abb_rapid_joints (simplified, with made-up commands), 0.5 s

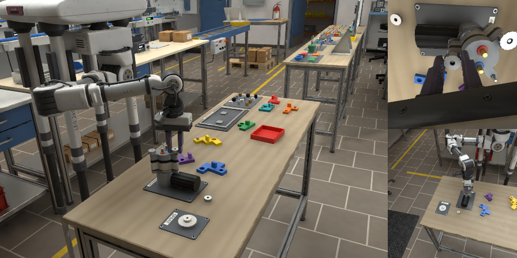R joints 75 92 -83 126 95 -95 -67, 619 -84 148, 0 -1 -100, -88 -47 1, 25. Torso joints 665. Base. Camera 1315 -788 628, -60 70 -39, 76 64 -4
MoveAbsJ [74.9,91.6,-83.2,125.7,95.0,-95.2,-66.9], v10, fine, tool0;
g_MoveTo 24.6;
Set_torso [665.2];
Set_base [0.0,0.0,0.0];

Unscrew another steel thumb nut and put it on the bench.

MoveAbsJ [74.5,88.9,-81.9,125.5,93.9,-97.8,-136.6], v30, fine, tool0;
g_MoveTo 19.7;
Set_base [0.0,-0.1,0.0];
